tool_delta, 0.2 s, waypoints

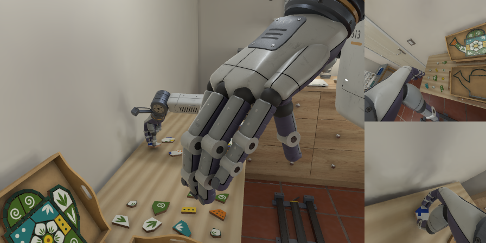R -145 499 1183, 0 100 0, -43 0 90, 38, tips 15 20 124, 23 71 125, 6 74 126, -10 42 56, -22 42 51. L 59 136 261, 0 100 0, 90 0 43, 96, tips 15 12 123, 21 -106 124, 4 -106 125, -13 -107 122, -28 -104 102. Base. Camera 1338, -1 33 94, 100 3 0

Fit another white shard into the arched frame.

R403485497500499430485t502517496i500494499m500491497r500500500l501499500 L501502500 B500500500
